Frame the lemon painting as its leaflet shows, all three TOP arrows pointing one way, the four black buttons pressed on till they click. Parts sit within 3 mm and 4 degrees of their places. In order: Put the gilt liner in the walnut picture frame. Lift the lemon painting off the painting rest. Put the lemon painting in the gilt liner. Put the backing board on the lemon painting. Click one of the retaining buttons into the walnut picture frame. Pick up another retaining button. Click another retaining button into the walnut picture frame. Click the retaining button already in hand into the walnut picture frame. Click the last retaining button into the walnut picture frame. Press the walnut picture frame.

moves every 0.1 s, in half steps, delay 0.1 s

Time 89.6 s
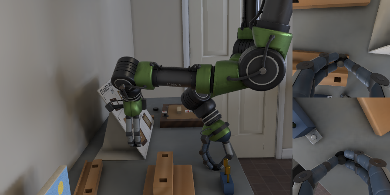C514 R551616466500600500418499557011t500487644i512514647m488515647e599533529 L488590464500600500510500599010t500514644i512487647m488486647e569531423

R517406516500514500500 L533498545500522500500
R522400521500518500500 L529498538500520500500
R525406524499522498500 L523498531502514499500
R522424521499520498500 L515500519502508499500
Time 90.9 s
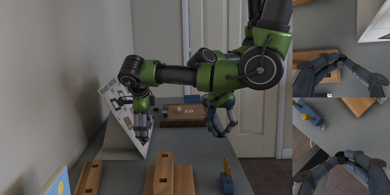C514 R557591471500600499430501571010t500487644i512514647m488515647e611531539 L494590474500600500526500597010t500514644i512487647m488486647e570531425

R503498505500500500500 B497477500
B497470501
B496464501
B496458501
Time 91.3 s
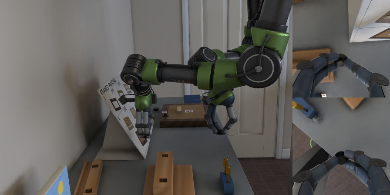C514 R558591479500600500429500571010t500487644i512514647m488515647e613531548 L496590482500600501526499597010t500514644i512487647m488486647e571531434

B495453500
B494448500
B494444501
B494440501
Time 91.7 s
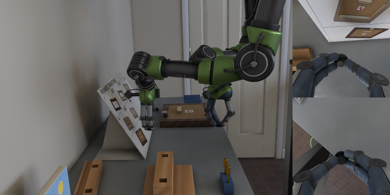C514 R562591498500600500429500571010t500487644i512514647m488515647e616531566 L500590501500600500526499597010t500514644i512487647m488486647e575531452

B493436501
B492433501
B492430501
B492429501
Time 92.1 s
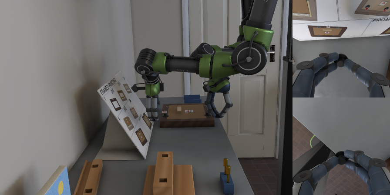C514 R567591524500600500429500571010t500487644i512514647m488515647e621531592 L505590526500600500525499597010t500514644i512487647m488486647e581531478

B492428501
B492428501
B492428500
B493429500
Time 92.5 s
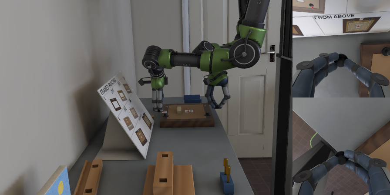C514 R573590554500600499429500570010t500487644i512514647m488515647e627531622 L511590556500600500525500597010t500514644i512487647m488486647e587531507

B493430501
B493433501
B493436501
B493439501
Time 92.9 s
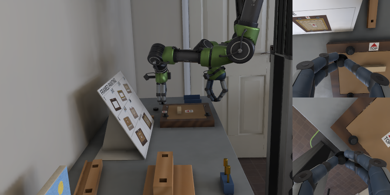C514 R579591582500600499429501570010t500487644i512514647m488515647e632531650 L516590585500600500525500597010t500514644i512487647m488486647e592531536

B494443501
B494448501
B495453500
B495459500
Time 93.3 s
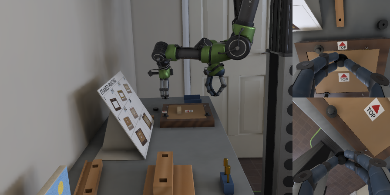C514 R583590606500600499429501570010t500487644i512514647m488515647e637531674 L521590608500600500525500597010t500514644i512487647m488486647e597531559

B496465500
B497471501
B498477501
B498483500
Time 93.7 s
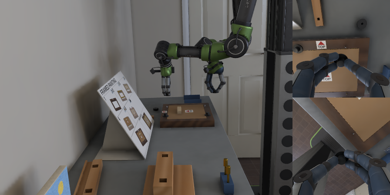C514 R586590621500600499429501570010t500487644i512514647m488515647e639531689 L524590623500600500525500597010t500514644i512487647m488486647e600531574

B499490500
hold
hold
hold
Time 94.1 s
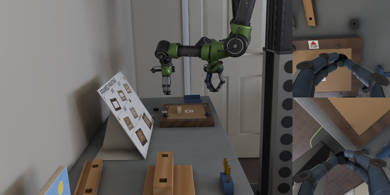C514 R587590626500600499429501570010t500487644i512514647m488515647e640531694 L525590628500600500524500597010t500514644i512487647m488486647e601531579

hold
hold
hold
L499520504496492501500
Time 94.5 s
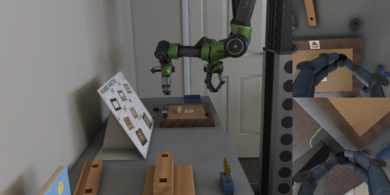C514 R587591625500600500429500570010t500487644i512514647m488515647e640531694 L524590627500600500524500597010t500514644i512487647m488486647e601531579

L493540506492484502500
L491554504490480502500
L489552505492480502500
L493542504494484501500
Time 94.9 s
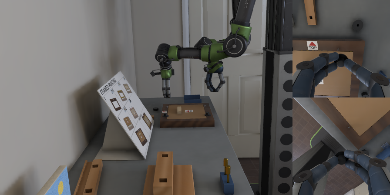C514 R587590625500600499429500570010t500487644i512514647m488515647e640531694 L523596628500600497518503598010t500514644i512487647m488486647e600531580

L495534503495486503500
L499520502
hold
hold
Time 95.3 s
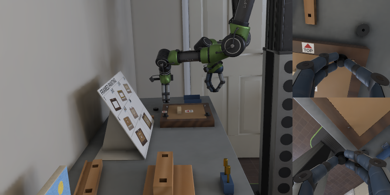C514 R587591625500600499429500570010t500487644i512514647m488515647e640531694 L522602628500600493509507599010t500514644i512487647m488486647e599531581

hold
hold
Lt500487495i500511495m500512495
L501502498t500478489i500518491m500520491
L503504495t500473485i500523489m500524488
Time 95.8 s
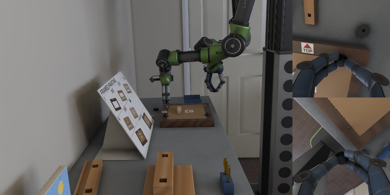C514 R587591625500600499429500570010t500487644i512514647m488515647e640531694 L522603628499600493509507599010t500514644i512487647m488486647e599531581

L502506493
L504508491
L501510489
L501510489500500498500
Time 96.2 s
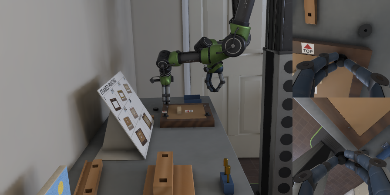C514 R587590625500600499429500570010t500487644i512514647m488515647e640531694 L522604627499600493509507599010t500514644i512487647m488486647e599531580

L502510491
L502510493
L503512495
L501512498
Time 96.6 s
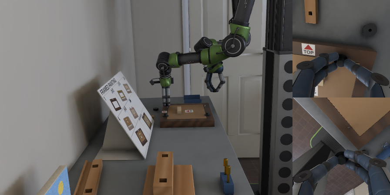C514 R587591625500600499429500570010t500487644i512514647m488515647e640531694 L522606626500600493509507599010t500514644i512487647m488486647e599531580

L502512500
L504514499
L504514499
L504514499
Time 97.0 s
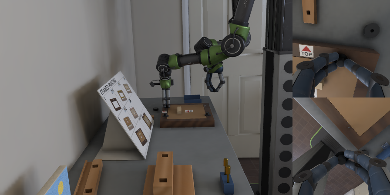C514 R587590625500600499429500570010t500487644i512514647m488515647e640531694 L522608626500600493509507599010t500513644i512487647m488486647e598530580

L504518499
L504520499
L500500500
L501500498t500473485i500524488m500526488
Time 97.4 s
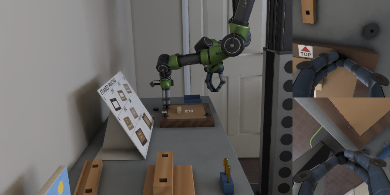C514 R587590625500600500428500570010t500487644i512514647m488515647e640531693 L522608626500600493509507599010t500513644i512486647m488485647e598530581

hold
hold
hold
hold
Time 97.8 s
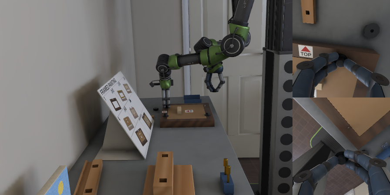C514 R587591625500600499429501570010t500487644i512514647m488515647e640531693 L522608626500600493509507599010t500513644i512486647m488485647e598530581

L503498497
L503494497
hold
hold
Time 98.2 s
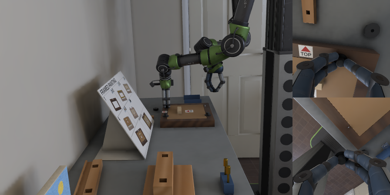C514 R587591625500600499429501570010t500487644i512514647m488515647e640531694 L522608626500600493509507599010t500513644i512486647m488485647e598530580

hold
L504498499
hold
hold
L502498500
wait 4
R500502498
R479514491503492503500 Lt500477487i500521489m500522489
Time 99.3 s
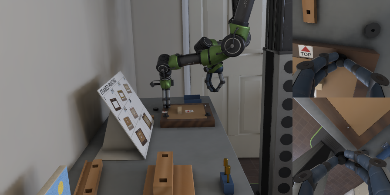C514 R587591625500600499429500570010t500487644i512514647m488515647e640531694 L522608625500600493509507599010t500513644i512486647m488485647e598530580

R456530480505484505500 Lt500490495i500509495m500511495
R437546472506478507500 L502496500t500504501i500497499m500498499
R435554471506478507500 L502490500t500508502i500493500m500494500
R447550476506482507500 L503478497t500510502i500492500m500493499
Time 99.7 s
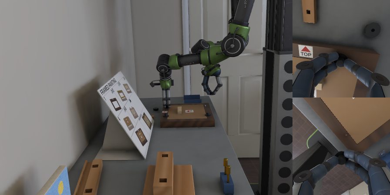C514 R581595623498600502424497565010t500487644i512514647m488515647e634532689 L522608625500600493509507599011t500514644i512486646m488485647e598530580

R463540484503488505500 L506464490500498500500t500507501i500494500m500495500
R481524490501492504500 L510448473500492502500t500502500i500498500
L512434450500486502500
L519432417500478502500
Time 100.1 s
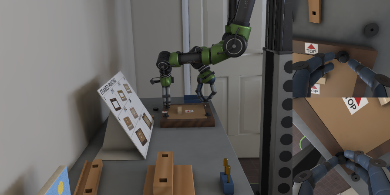C514 R573603619495600504418494557010t500487644i512514647m488515647e627533682 L522603624500600493508507599026t500522645i512479646m488479646e601531579

L522440389502472501500
L528458365502466501500
L531476352502462501500
L533488343500460500500
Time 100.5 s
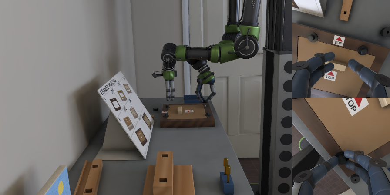C514 R573603619494600503418493557010t500487644i512514647m488515647e627533682 L526593607499600495493505600025t500522645i512479646m488479646e612533574

L533496341500460500500
L535500341500460500500
L535502341502460501500
L535500341502458501500
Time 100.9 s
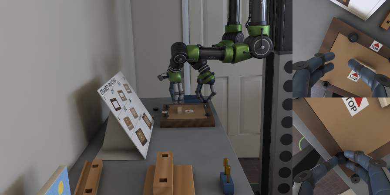C514 R573603619494600503418493557010t500487644i512514647m488515647e627533682 L531591580500600497469503595025t500522645i512479646m488479646e622533573

L534500339500458502500
L532500340500458500500
L533500341500460500500
L530498355502464500500
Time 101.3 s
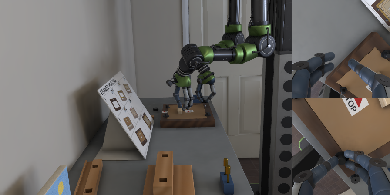C514 R573603619494600503418493557010t500487644i512514647m488515647e627533682 L537591553500600499447501585025t500522645i512479646m488479646e624533575

L528496372500468500500
L521494402500476500500
L516494432500482500500
L509496463
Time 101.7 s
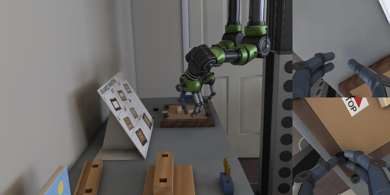C514 R573603619495600504418493557010t500487644i512514647m488515647e627533682 L541591531500600501432499573025t500522645i512479646m488479646e619533573

hold
hold
hold
hold
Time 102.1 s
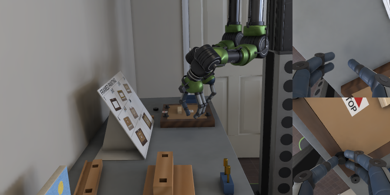C514 R573603619494600504418493557010t500487644i512514647m488515647e627533682 L542591526500600501429499570025t500522645i512479646m488479646e618533572

hold
hold
R503500503 L503498503
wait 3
R502498501
hold
Rt500512495i500488495m500489495
R502502501t500521489i500481491m500481491
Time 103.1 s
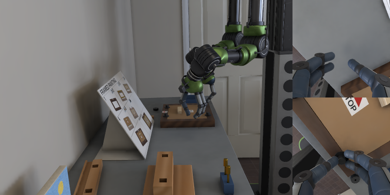C514 R573603619494600504418493557010t500487644i512514647m488515647e627533682 L542591526500600501429499570025t500522645i512479646m488479646e618533572

R502506500t500527484i500476488m500477488
R504510499m500476488
R504512499t500527484
R504514499502502501500
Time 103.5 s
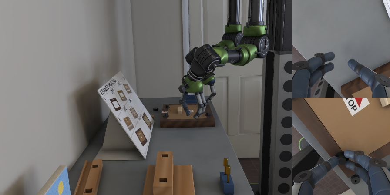C514 R573604619494600504418493557010t500487644i512514647m488515647e627533682 L542591526500600501429499570025t500522645i512479646m488479646e618533572

R502514500
R502514500
R502512501
R502512501
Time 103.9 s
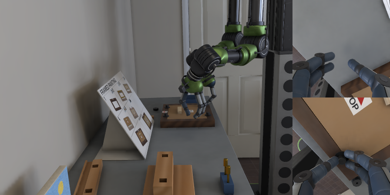C514 R573606619494600505419492558010t500487644i512514647m488515647e626533682 L542591526500600501429499570025t500522645i512479646m488479646e618533572

R502512501498500500500
R502514501
R502514501
R502516501
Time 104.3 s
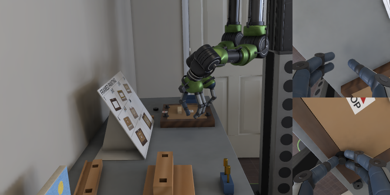C514 R573608619494600504419493558010t500487644i512514647m488515647e626533682 L542591526500600501429499570025t500522645i512479646m488479646e618533572

R500520502
R500500502
hold
hold
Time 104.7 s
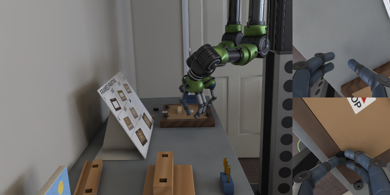C514 R573609619494600504419493558010t500488643i512515647m488515647e626533682 L542590526499600501429499570025t500522645i512479646m488479646e618533572

hold
hold
hold
R500496502
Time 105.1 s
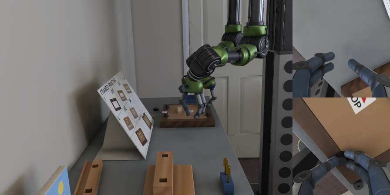C514 R573609619494600504419493558010t500488643i512515647m488515647e626533682 L542591526500600501429499570025t500522645i512479646m488479646e618533572

R500494502
hold
hold
hold
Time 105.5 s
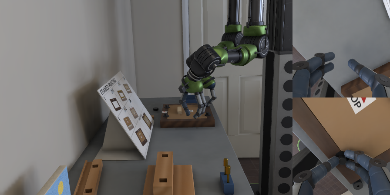C514 R573609619494600504419493558010t500488643i512515647m488515647e626533682 L542591526500600501429499570025t500522645i512479646m488479646e618533572

R502498501
hold
hold
R502498501
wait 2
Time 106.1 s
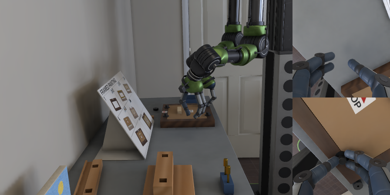C514 R573609619494600504419493558010t500488643i512515647m488515647e626533682 L542591526500600501429499570025t500522645i512479646m488479646e618533572

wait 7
Rt500525486i500476488m500477489
Rt500513494i500487494m500487494
Rt500498500i500500498m500499498
Rt500491502i500506500m500505500
Rt500489502i500506500m500506500
R502500501t500489503i500506501m500506501
Rt500495501i500502500m500503500
Rt500496501
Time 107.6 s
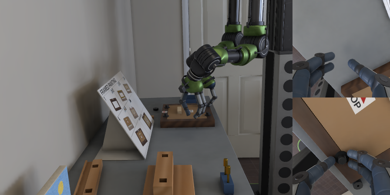C514 R573608619494600504419493558024t500479645i512521647m488521647e626533682 L542591526500600501429499570025t500522645i512479646m488479646e618533572

R502500501
R502498501m500499500
R502492501
R502484501
R506470507500504500500t500492500i500509500m500508500
R509454520500510500500t500485500i500517500m500517500
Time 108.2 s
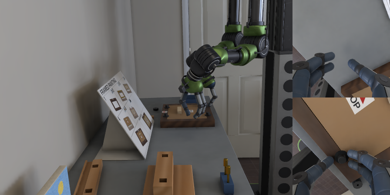C514 R573607619494600504419493558027t500476646i512520647m488520646e626533682 L542591526500600501429499570025t500522645i512479646m488479646e618533572

R516442539498522499500t500486500i500516500m500517500
R524436562498534499500i500511500
R535440584496548499500m500505500
R544450604496558499500
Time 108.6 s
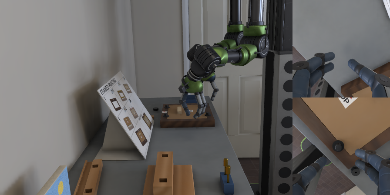C514 R575599624495600504425494566057t500462646i512536647m488536647e633533687 L542591526500600501429499570025t500522645i512479646m488479646e618533572

R548466618495566497500
R550480628495572497500
R549488622495570497500
R546492610497562497500
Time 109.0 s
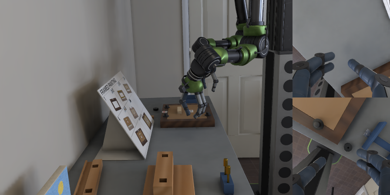C514 R582592643498600502454498589059t500461646i512538647m488538647e653528695 L542591526500600501429499570025t500522645i512479646m488479646e618533572

R536494588498550499500
R526496564500538498500
R516498541500524500500
R508498523502512500500
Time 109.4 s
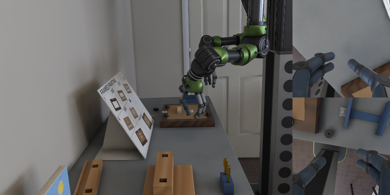C514 R589590659500600499485501599060t500461646i512538647m488538647e671522688 L542590526500600501429499570025t500522645i512479646m488479646e618533572

R504500509
hold
hold
hold
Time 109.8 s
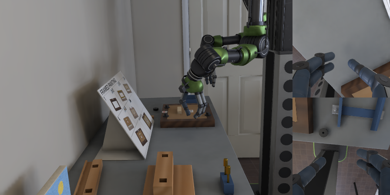C514 R590590662500600500490500599060t500461646i512538647m488538647e673521685 L542591526500600501429499570025t500522645i512479646m488479646e618533572

hold
hold
hold
hold
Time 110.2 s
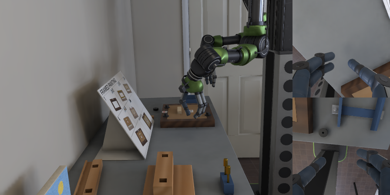C514 R590590662500600500490500599060t500461646i512538647m488538647e673521685 L542591526500600501429499570025t500522645i512479646m488479646e618533572

hold
hold
hold
hold
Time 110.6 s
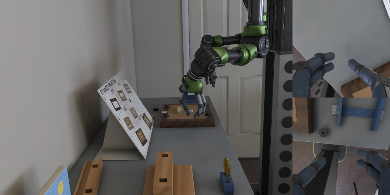C514 R590590662500600500490500599060t500461646i512538647m488538647e673521685 L542591526500600501429499570025t500522645i512479646m488479646e618533572

done
